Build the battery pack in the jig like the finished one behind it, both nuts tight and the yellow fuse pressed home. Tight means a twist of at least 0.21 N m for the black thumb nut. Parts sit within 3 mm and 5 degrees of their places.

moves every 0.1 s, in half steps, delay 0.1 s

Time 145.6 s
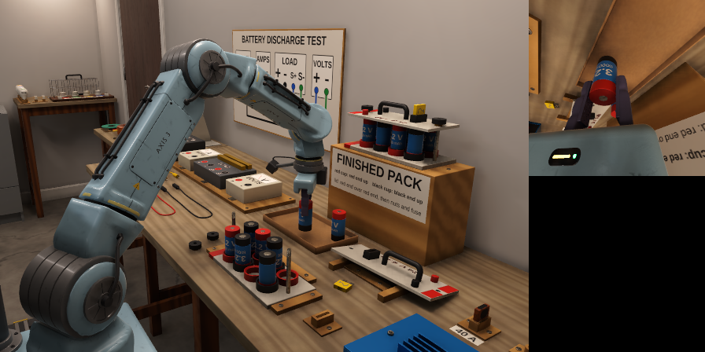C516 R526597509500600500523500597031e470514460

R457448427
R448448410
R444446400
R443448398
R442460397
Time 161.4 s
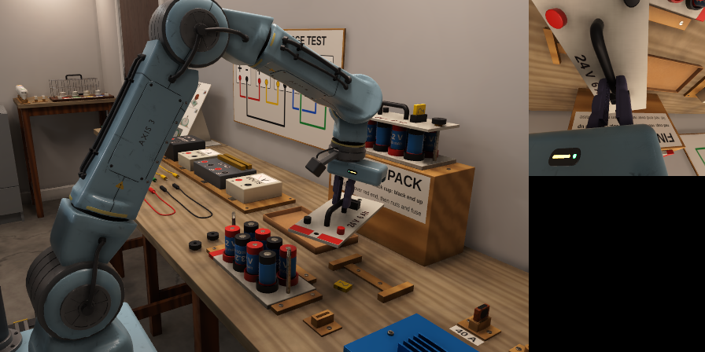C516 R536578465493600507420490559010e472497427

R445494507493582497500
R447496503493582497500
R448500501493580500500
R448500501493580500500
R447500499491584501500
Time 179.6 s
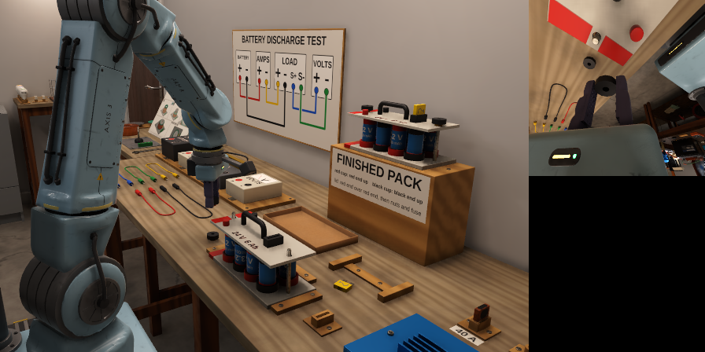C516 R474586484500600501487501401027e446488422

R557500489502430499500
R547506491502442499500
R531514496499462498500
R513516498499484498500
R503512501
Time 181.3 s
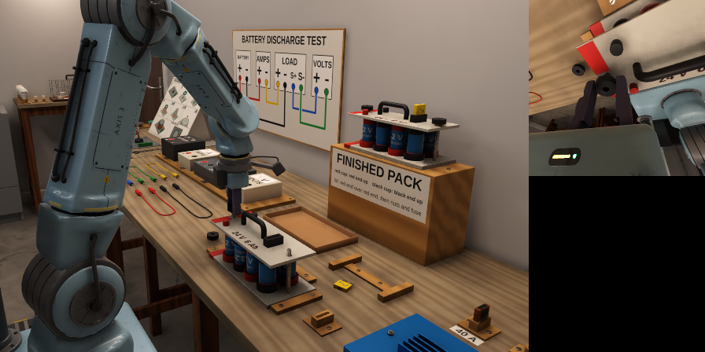C516 R486589481501600502537502407027e453489424

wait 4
R499502498498498501500
R499506498
R500510500500500500500
R500514500
R501510502
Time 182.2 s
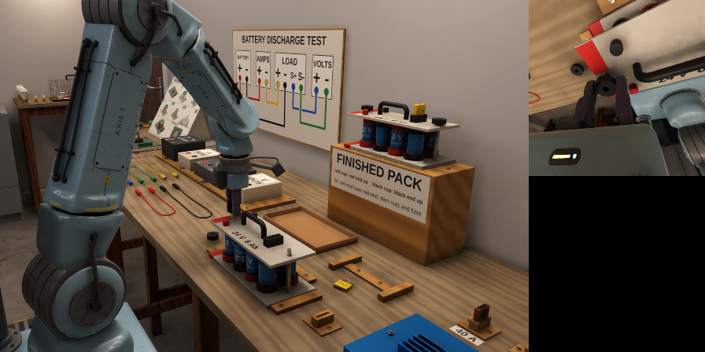C516 R486590481500600501538501407027e453490424

hold
hold
R497502499500530500500
R494502499500564500500
R490502499500584500500
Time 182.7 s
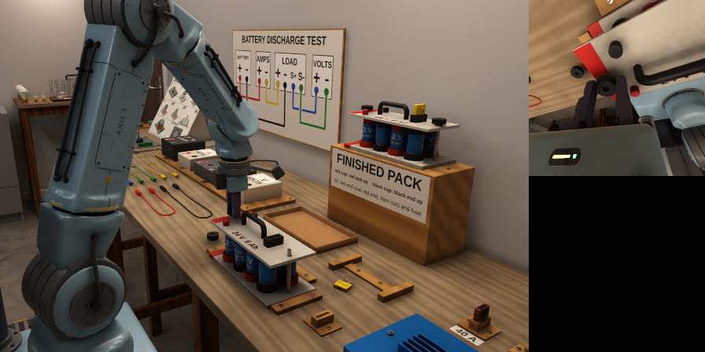C516 R485591481501600501530501404027e453490425

R490502499501594502500
R489502502501600502500
R491502504500602500500
R492502505502602499500
R493502507502602499500
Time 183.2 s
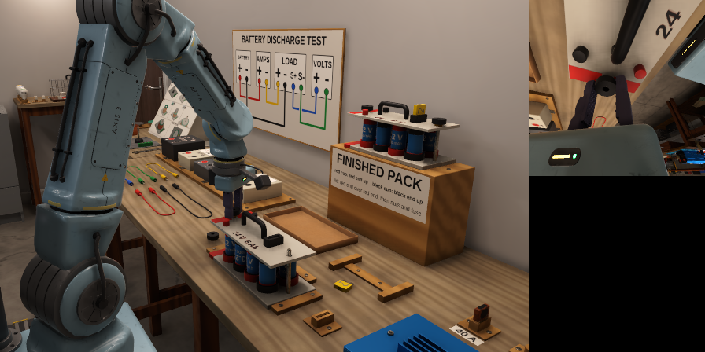C516 R483591482501600500446501416027e450490426

R494502509502602499500
R497502509502602499500
R498502511502602499500
R500502512502602499500
R502502511502606499500
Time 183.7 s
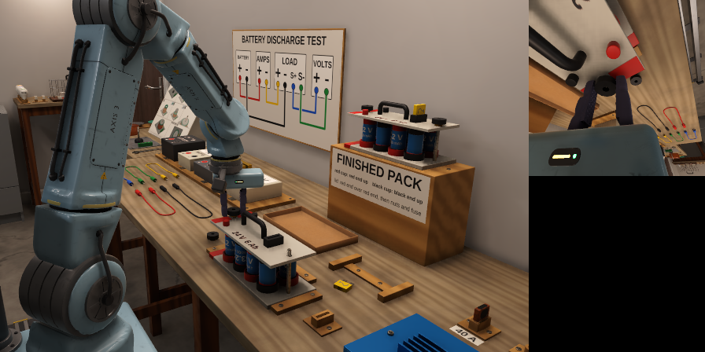C516 R481591484501600500400501494027e448490429

R505502511502610499500e487504520
R507502510500610500500
R510502508500610500500
R510502505500612500500
R512502504500612500500
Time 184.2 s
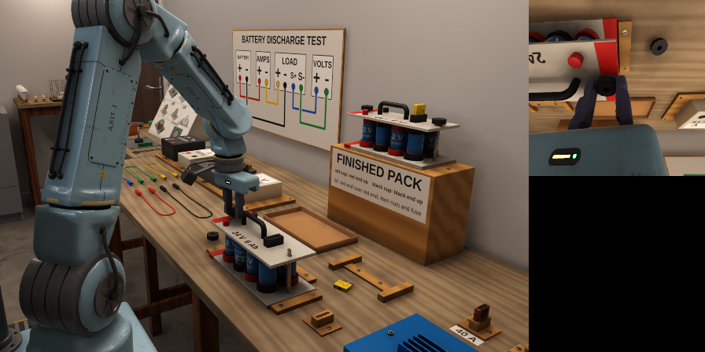C516 R482592487500600500441500581027e445491434

R513502501500612500500
R512502500500612500500
R512502497500610500500
R510502493500612500500
R509502492500612500500e481504515
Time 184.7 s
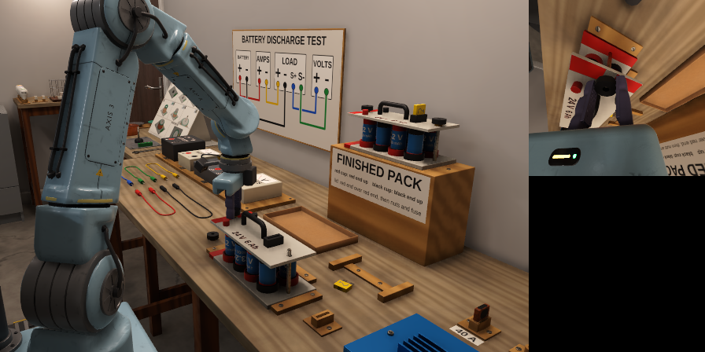C516 R486592488500600500540500592027e443492438

R508502490502612499500e478504514
R505502490502610499500e479504511
R504502488502610499500e478504510
R501502487502610499500e476504511
R500502488502612499500
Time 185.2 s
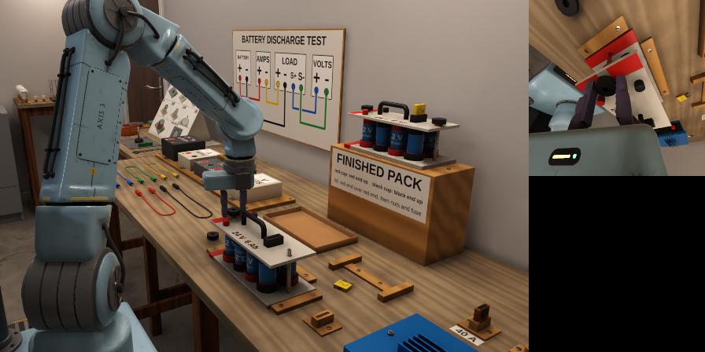C516 R488592485500600500599500512027e438493441

R497500488502608499500
R496500491502592499500
R496500493502572499510
R501500494500542500508
R506500494
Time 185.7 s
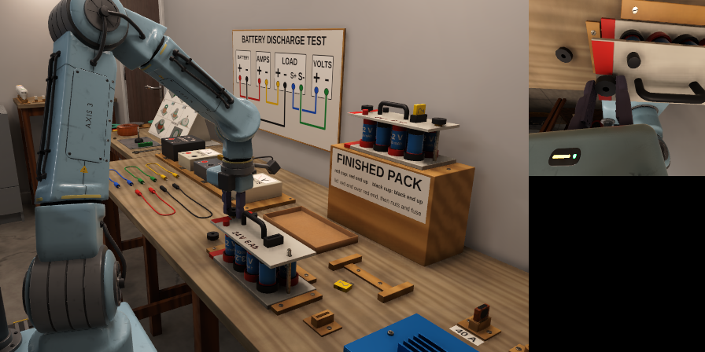C516 R487592482500600501571501430028e431495444

hold
hold
hold
hold
hold
R502500503499468498500
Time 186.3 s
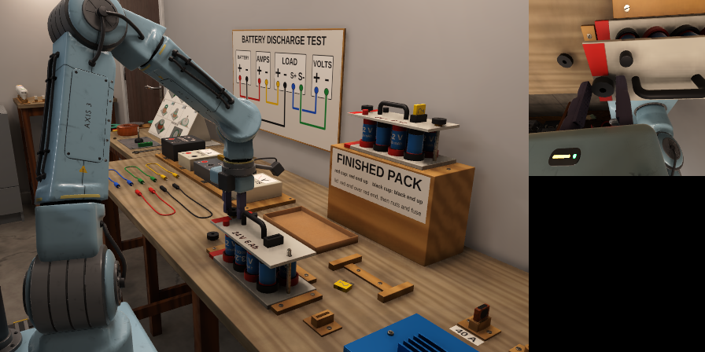C516 R488592481500600501567501426036e431495445

R504500507499434498500
R507500510500408500500
R507500514500392500500
R504500517500386500500
R499500517500384500500
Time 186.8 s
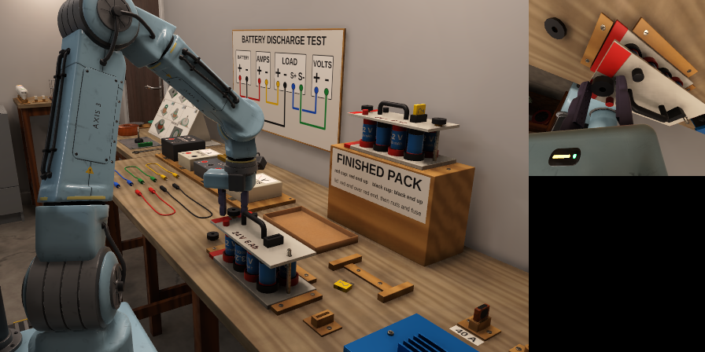C516 R489592484501600501600500491036e436493442

R495500515500386500500
R493500514500386500500
R488500515500386500500
R486500512500386500500
R486500507500386500500
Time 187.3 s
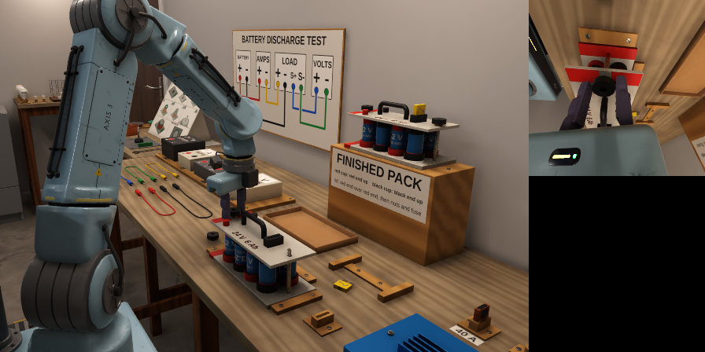C516 R487592488500600501555499583036e442493439

R483500504499386498500
R483500499499386498500
R483500497500386500500
R486500493500386500500
R486500490500390500500
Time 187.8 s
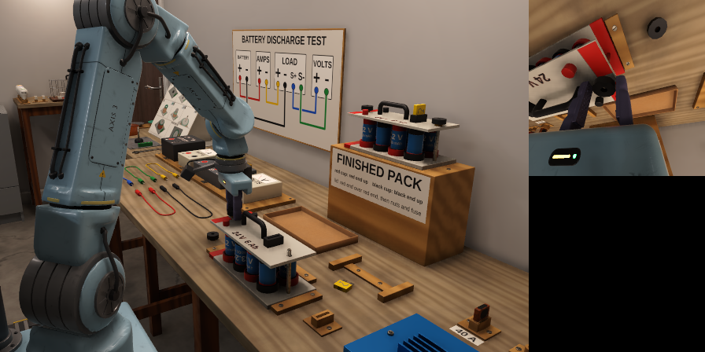C516 R483592488500600501453500588036e446491435

R488500489500392500500
R492500488500394500500
R496500486500396500500
R499500484499398498500e498496487
R500500486500398500500
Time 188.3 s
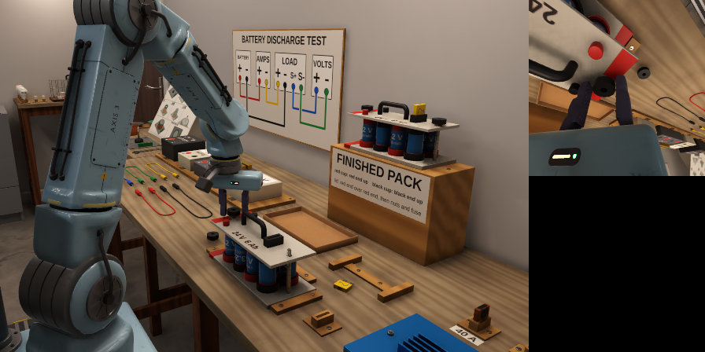C516 R480592485500600500400500507036e448490430

R501500487500398500500
R507500486500400500500
R508500487500402500500
R510500489500400500500
R512500492500402500500
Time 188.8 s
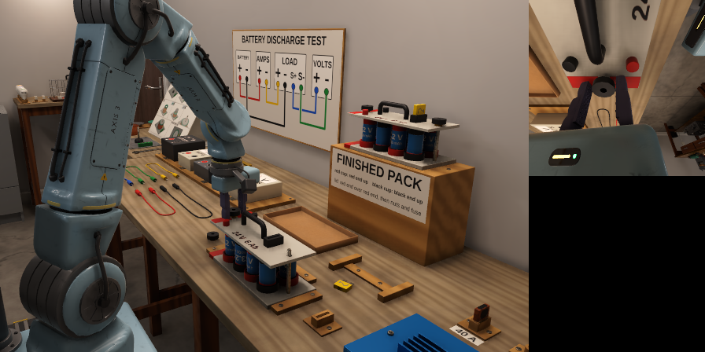C516 R482592481500600500436500423036e449489426

R514498493500400500497
R515500497500406500497
R511500502500418500489
R508500505500442500500
R502500503
